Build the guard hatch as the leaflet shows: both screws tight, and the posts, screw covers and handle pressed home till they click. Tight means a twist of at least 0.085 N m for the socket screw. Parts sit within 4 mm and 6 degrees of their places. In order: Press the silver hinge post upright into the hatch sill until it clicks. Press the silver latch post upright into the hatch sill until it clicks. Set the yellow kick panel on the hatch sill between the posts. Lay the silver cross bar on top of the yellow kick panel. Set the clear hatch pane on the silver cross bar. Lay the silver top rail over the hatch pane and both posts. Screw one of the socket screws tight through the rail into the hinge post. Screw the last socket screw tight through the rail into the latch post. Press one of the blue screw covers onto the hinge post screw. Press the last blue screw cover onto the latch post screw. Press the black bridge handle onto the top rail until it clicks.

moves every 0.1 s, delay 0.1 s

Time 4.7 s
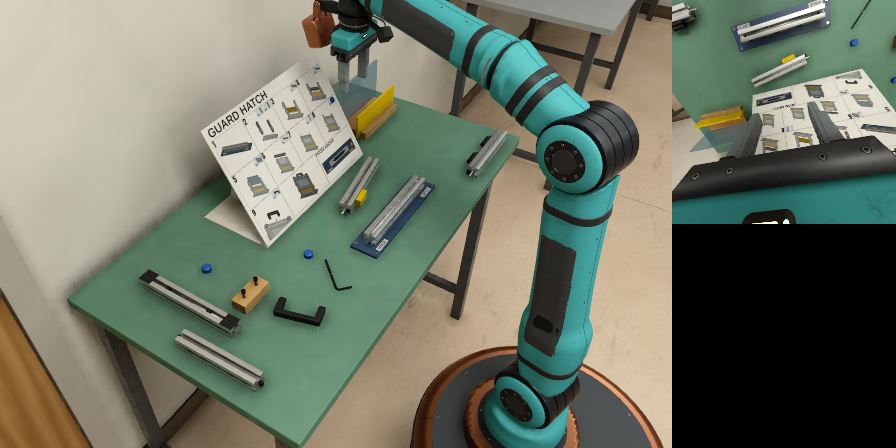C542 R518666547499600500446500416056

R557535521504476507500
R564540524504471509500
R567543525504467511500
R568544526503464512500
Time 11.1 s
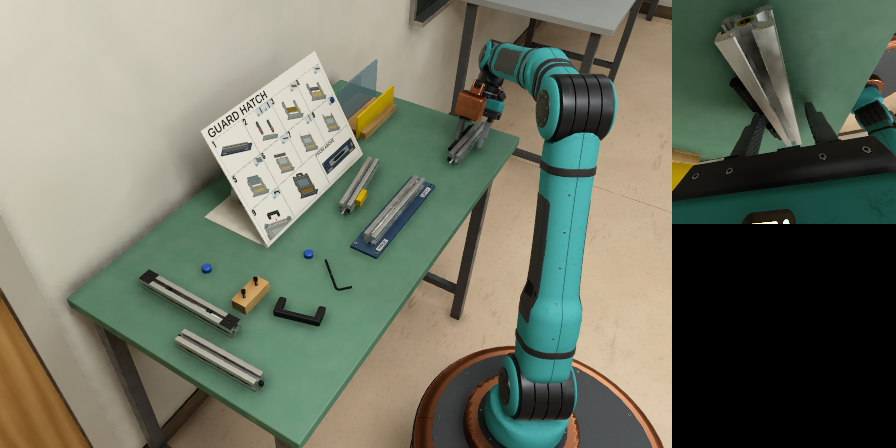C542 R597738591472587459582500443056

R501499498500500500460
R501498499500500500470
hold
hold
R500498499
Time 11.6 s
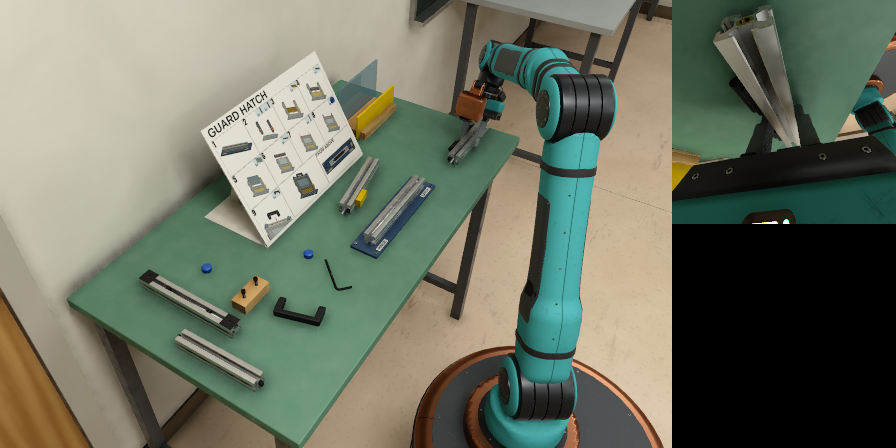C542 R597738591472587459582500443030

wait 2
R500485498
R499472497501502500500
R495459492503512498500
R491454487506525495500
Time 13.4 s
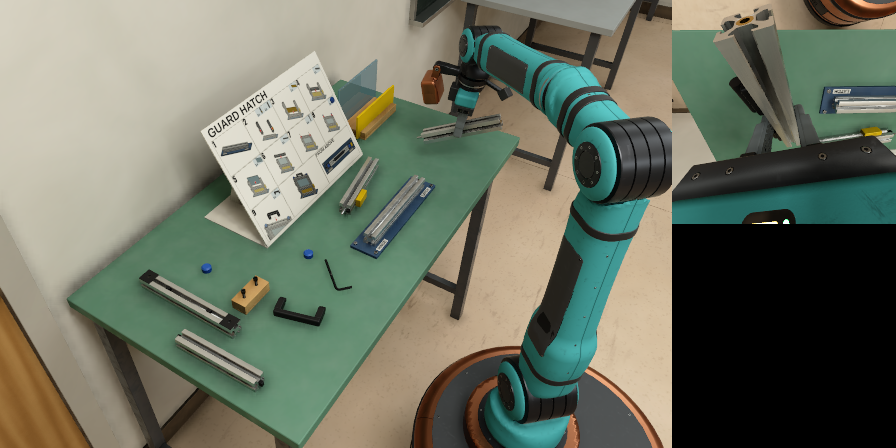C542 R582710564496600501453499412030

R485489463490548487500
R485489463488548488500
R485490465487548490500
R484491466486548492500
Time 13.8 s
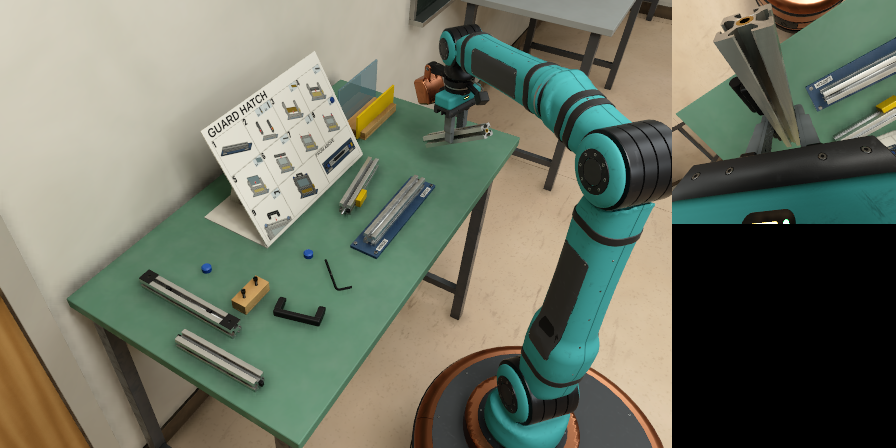C542 R577708553506599489416499446030

R484491467484548494500
R483491467484548496500
R482491468483548498500
R481491468483548500500
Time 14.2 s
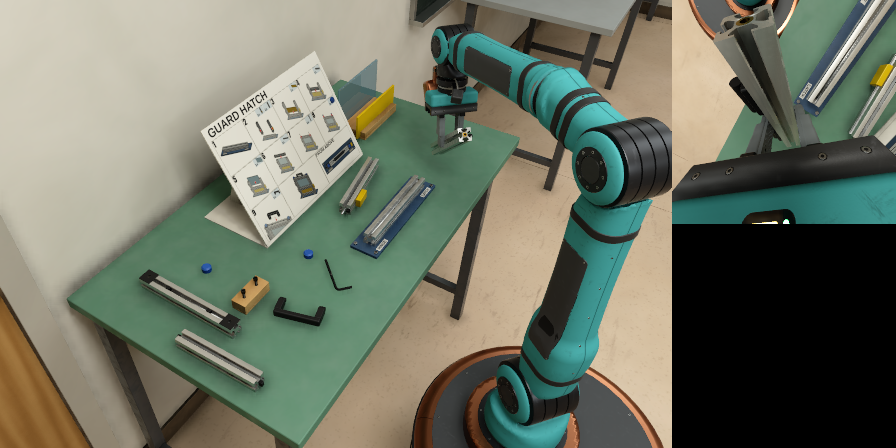C542 R572706543501596471400499495030

R480491469483549503500
R479491470483549505500
R478491470484548507500
R477491471485548509500
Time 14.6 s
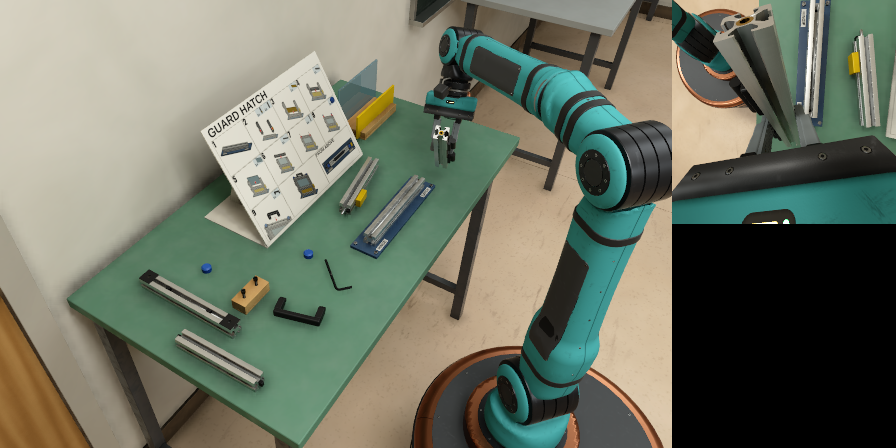C542 R566704534479589460411499545030

R475490469486548511500
R472489466488549513500
R469489463490549514500
R467489460492549515500
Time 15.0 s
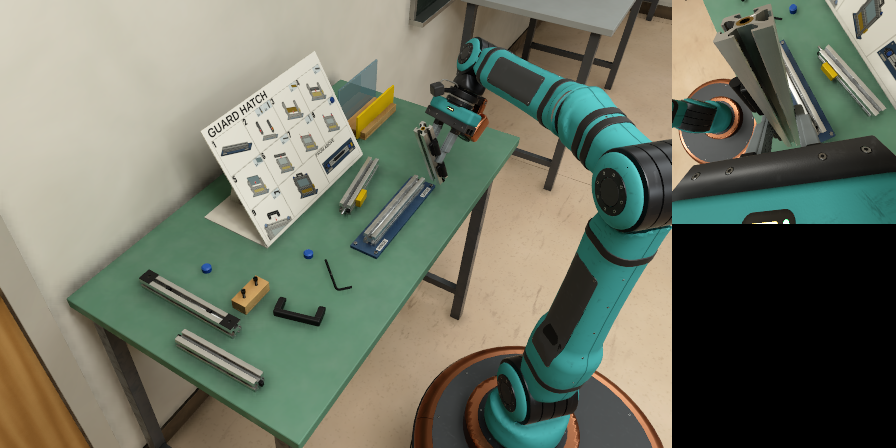C542 R557701525450580467444499583030

R466489458493548516500
R466489457495548517500
R466490457498548518500
R468491458500547517500
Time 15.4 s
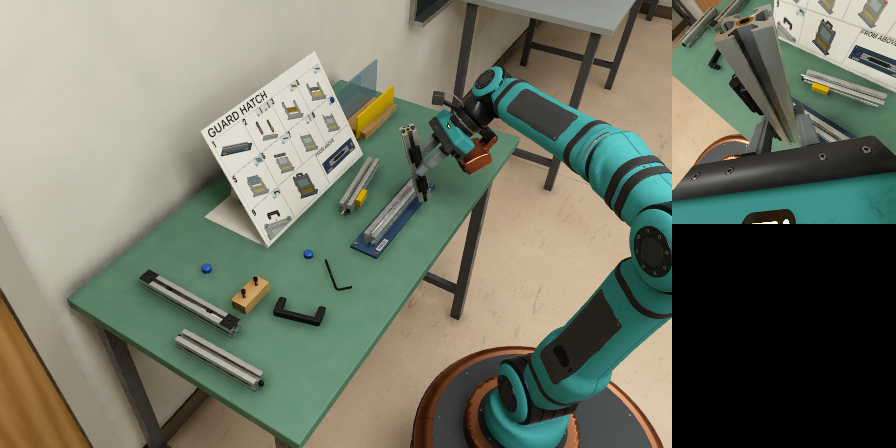C542 R546699512427569494491500600030

R473493462501542515500
R478494467502535513500
R482495471503529511500
R485495474503525509500
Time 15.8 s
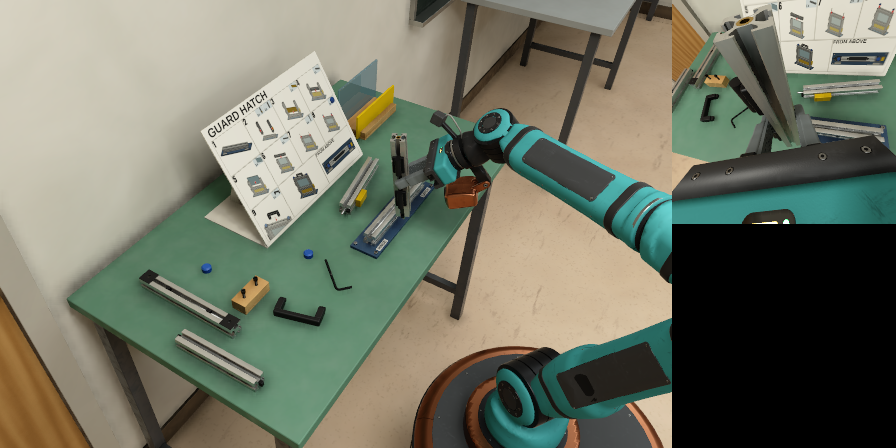C542 R537698502423558526532499595030

R486495476503523508500
R488495480503519507500
R490495485503514506500
R493495490503509505500
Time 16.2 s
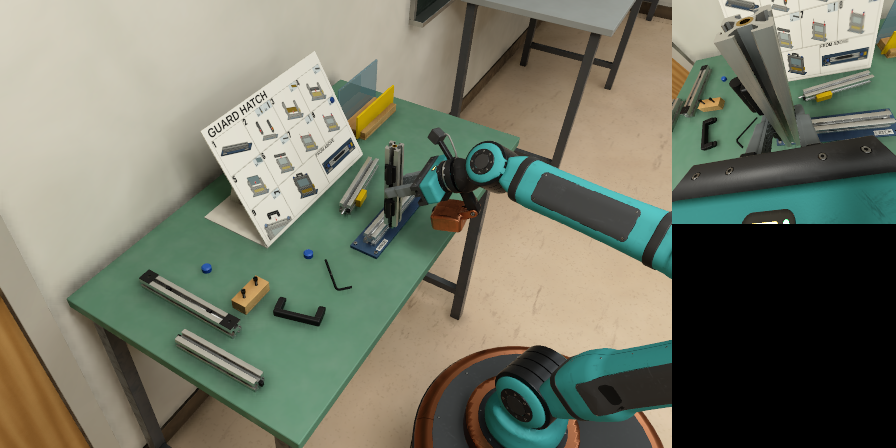C542 R533697495427552544552500586030

R496496494
hold
R499498499500501501500
hold
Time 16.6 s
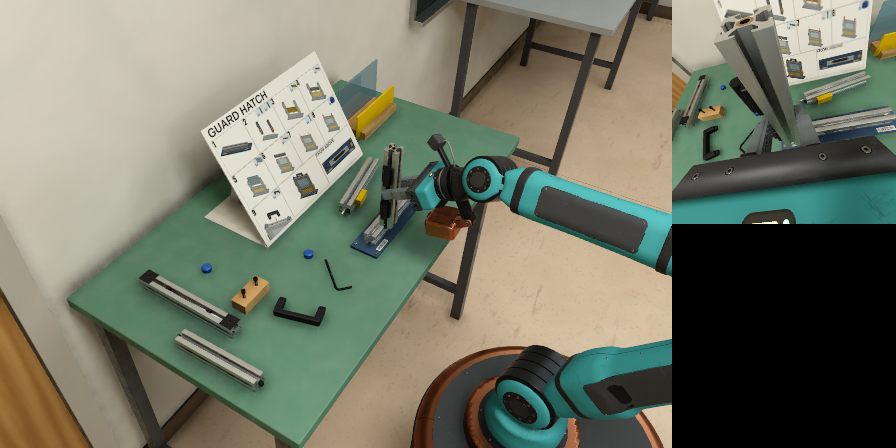C542 R532696494428549548555500583030

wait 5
R500500501
hold
hold
hold
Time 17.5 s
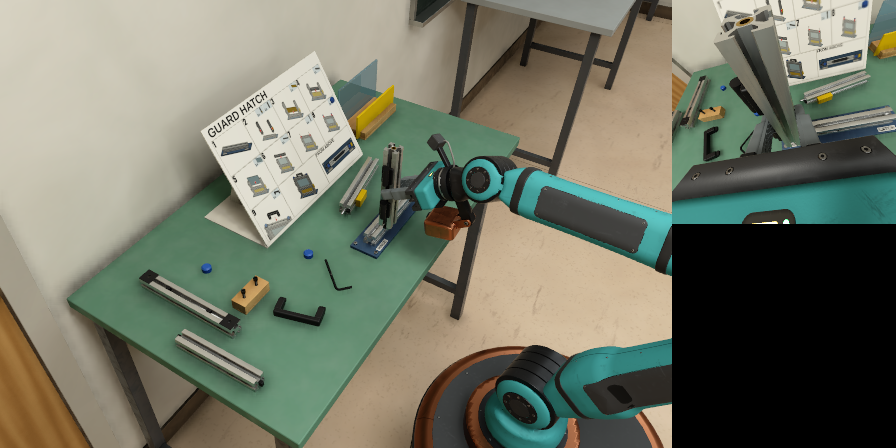C542 R532697494428550548555500583030

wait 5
R490500507
R481502513
R477509515
R480516513
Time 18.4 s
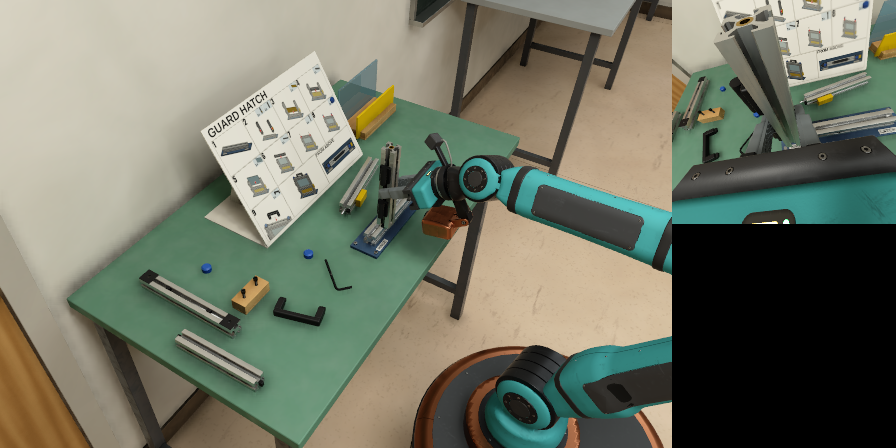C542 R529697496428550548555500583030

R487520508
R494519504
hold
R500506500
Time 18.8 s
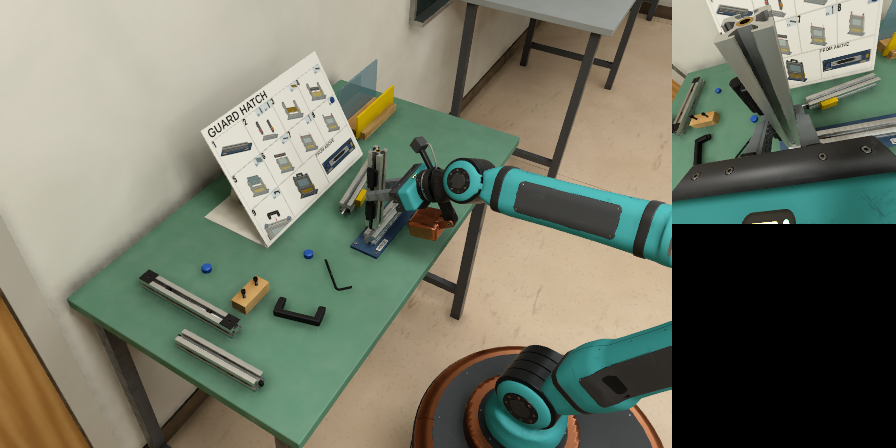C542 R525703499428549548555500583030

hold
hold
hold
hold
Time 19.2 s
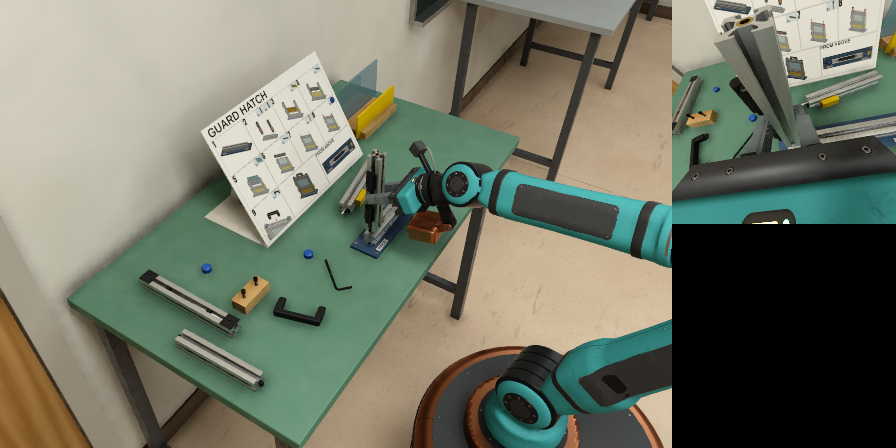C542 R525704499428550548555500583030

R501502500
R501505500
R500509500
R500510500
R500508500
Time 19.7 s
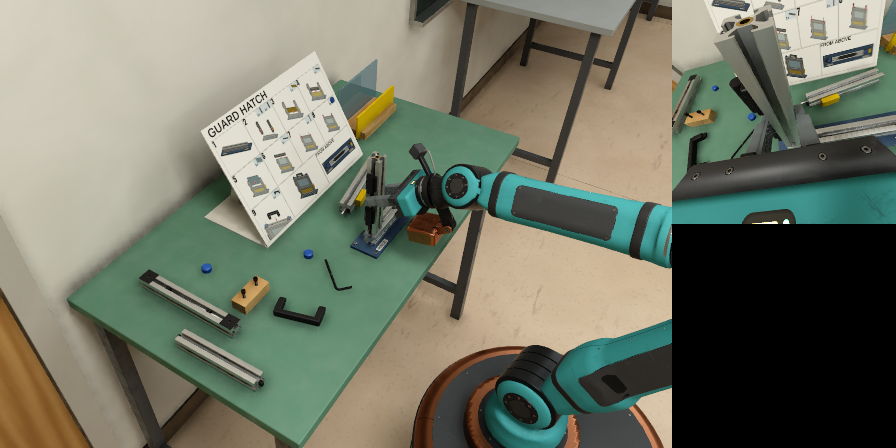C542 R525706499428550548555500583030

hold
hold
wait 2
R500505500
R500508500
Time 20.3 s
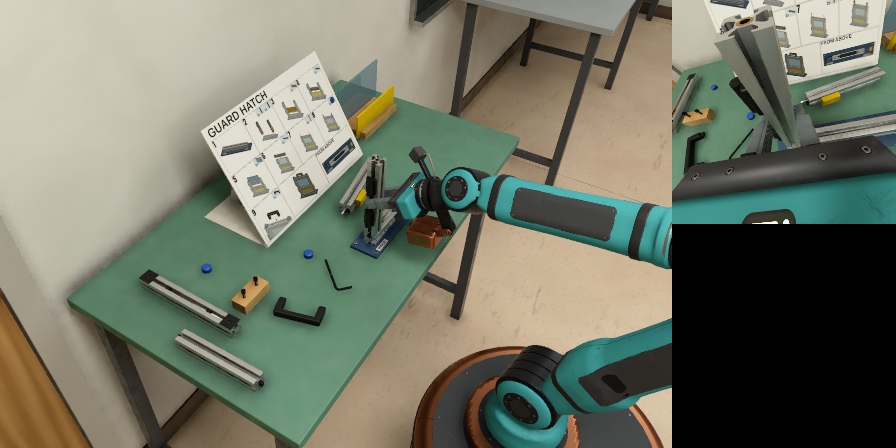C542 R525707499427549548555500583030

R500509500
R500508500
R500503500
R500499500
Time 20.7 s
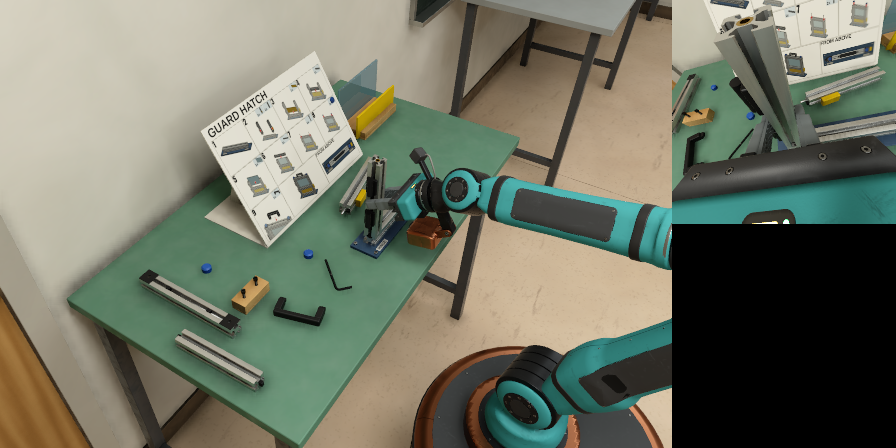C542 R525708499427549549555500583030

R500498500
hold
hold
R501498500500500499500
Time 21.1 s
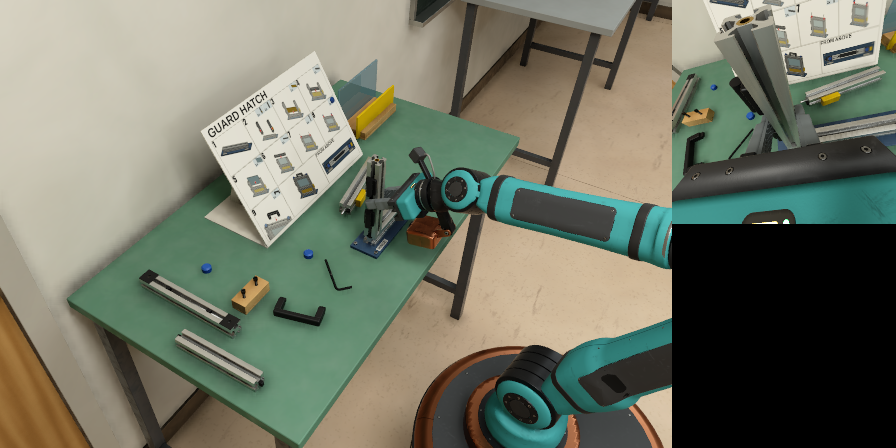C542 R525708499427549548556500583030

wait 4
R501498500500500499526
hold
hold
hold
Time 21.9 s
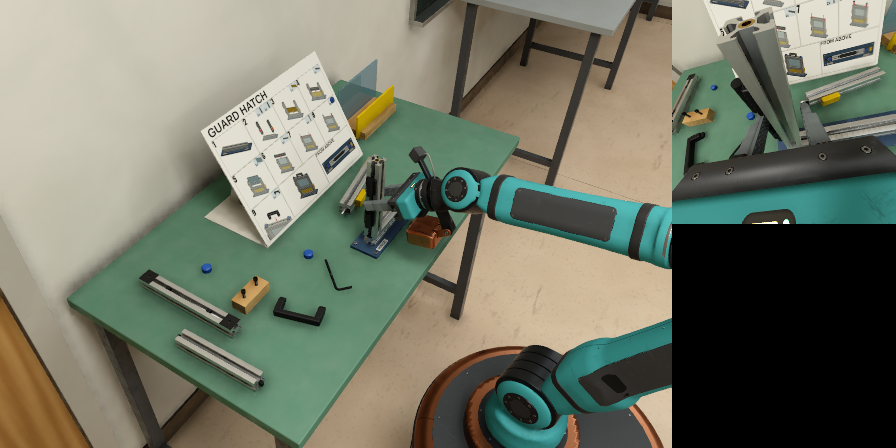C542 R525707499428549548555500583056

hold
hold
R510500493500500501500
R519501488500499501500
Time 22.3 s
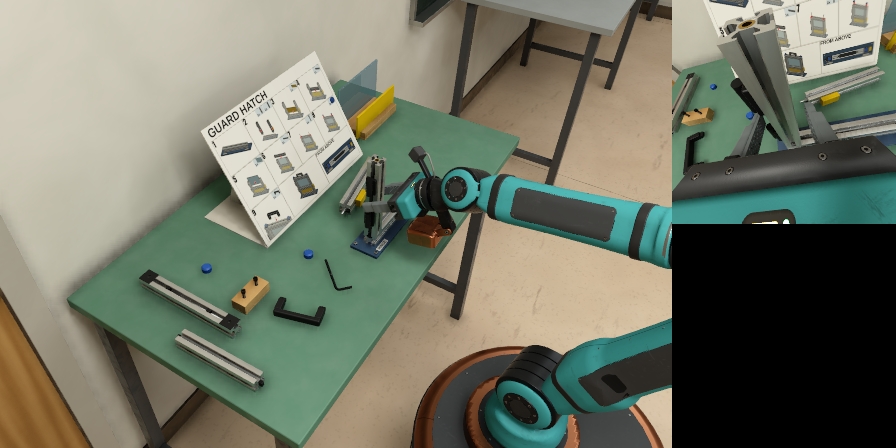C542 R525707499428550548555500583056

R525501484499493499500
R524502484498486496500
R520503487497479493500
R517503491497474492500
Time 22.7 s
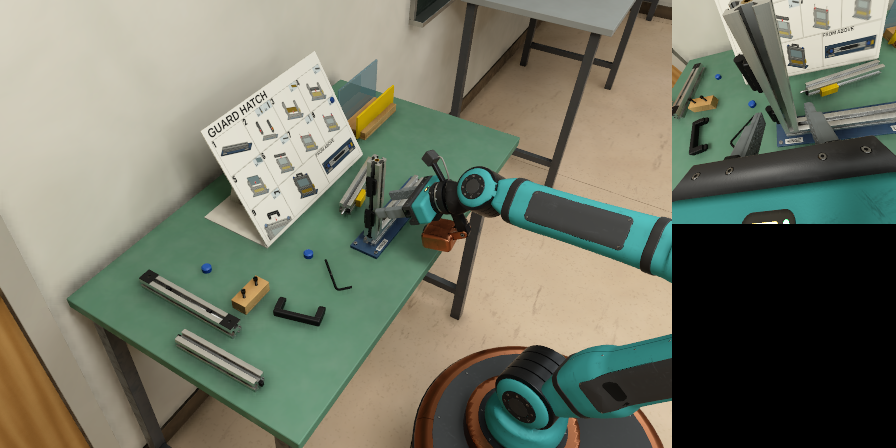C542 R533708494425553540546500589056

R517503496497469491500
R519505502498465490500
R520506507498461489500
R518508511499458487500
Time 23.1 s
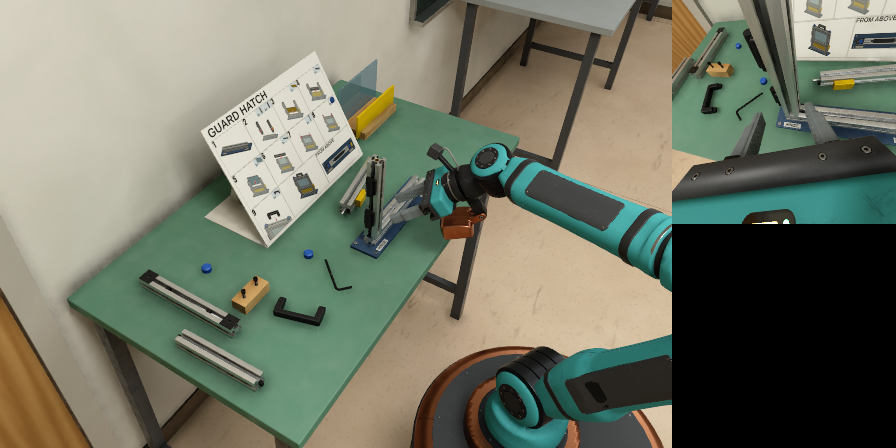C542 R538710493422561512514498599056

R515508513500455486500
R512508514502454485500
R510509516503454486500
R508509519505454486500
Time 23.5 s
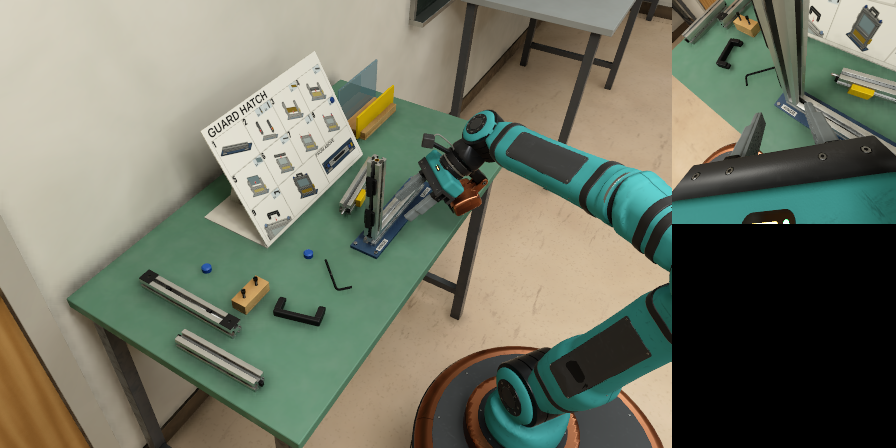C542 R542712497434572479468498595056

R507510523507453486500
R506509525509453487500
R504509526511452488500
R503508527512453490500
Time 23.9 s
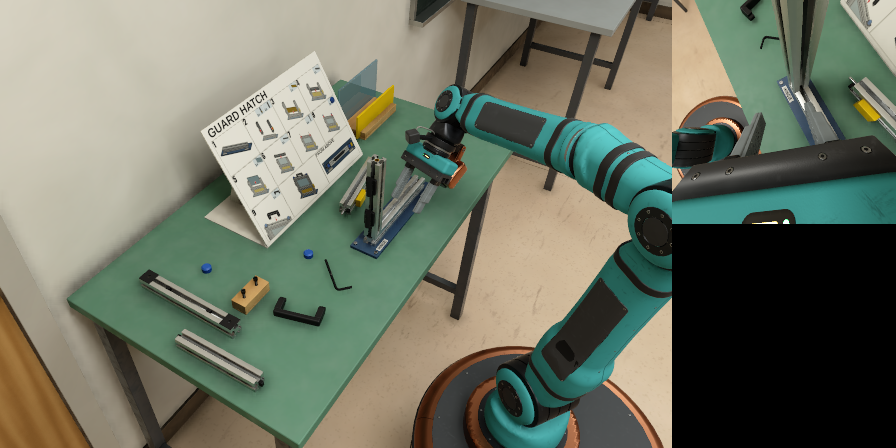C542 R544715504461583459426499568056

R501508527513453492500
R500507527514453494500
R499506527514453495500
R497505526515453497500
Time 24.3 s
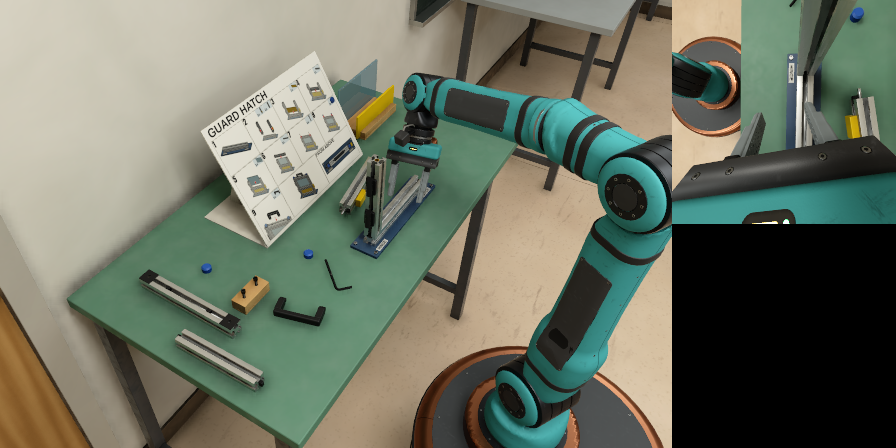C542 R544718513489591459403499524056

R496505524515453499500
R496504521516453501500
R495503519515453503500
R494502517515453505500
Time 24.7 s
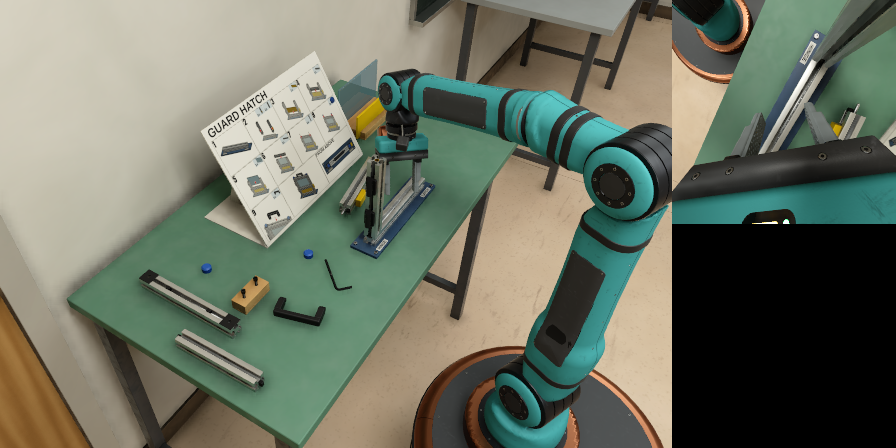C542 R543720520506596474404499474056

R493502517514453507500
R492502517513453509500
R491502516512453510500
R490501516511453512500
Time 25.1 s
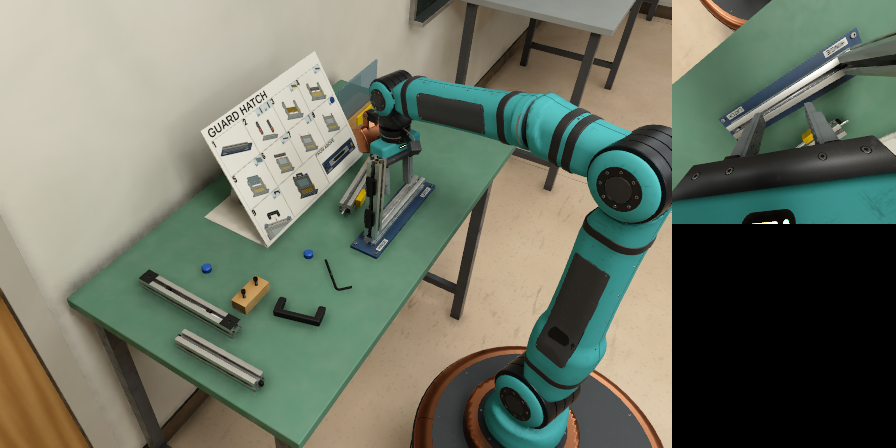C542 R541721526507599491428499430056

R489501515509454513500
R488500514508454514500
R486501514506454515500
R484501515504453515500
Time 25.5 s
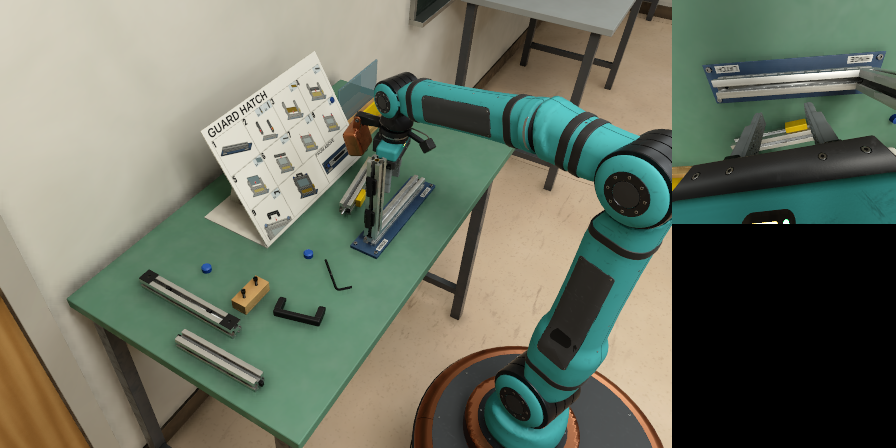C542 R537721530495600501470499405056

R483501516502453516500
R482501517500453516500
R482501517498453516500
R482501516496453515500
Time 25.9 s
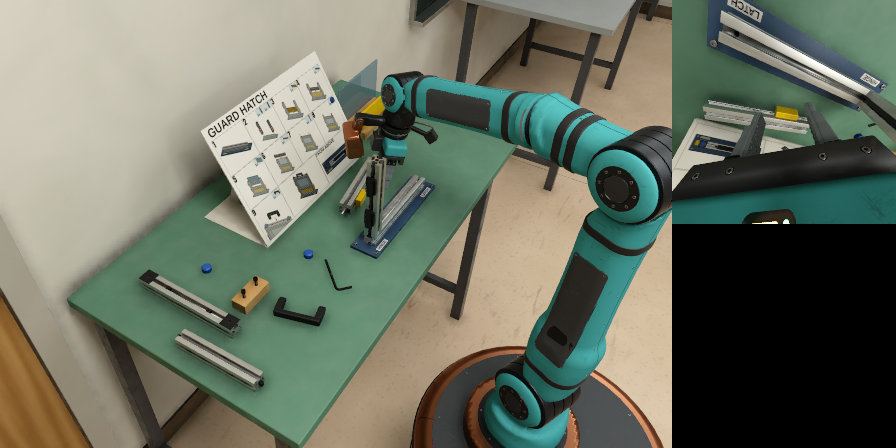C542 R531722535479598495520499402056

R482501516494453514500
R482501516492453514500
R482501517491454513500
R483501517490455511500
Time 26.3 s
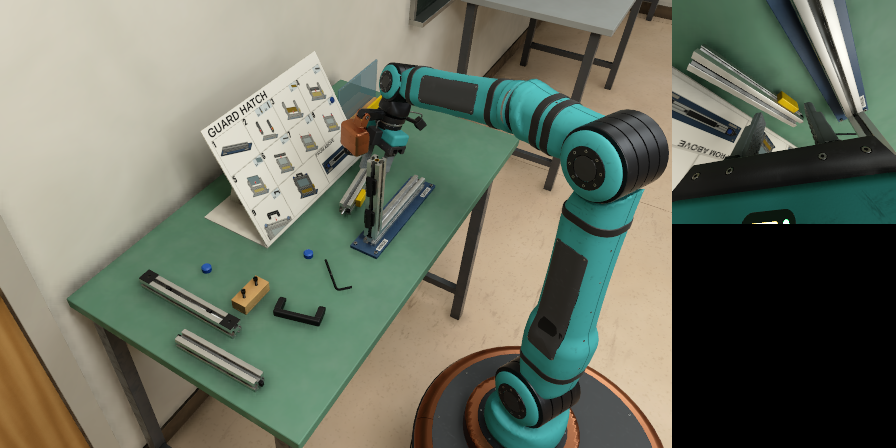C542 R526722541473593476565499424056

R484501515490459509500
R487500513491466507500
R491500509493475505500
R495499505
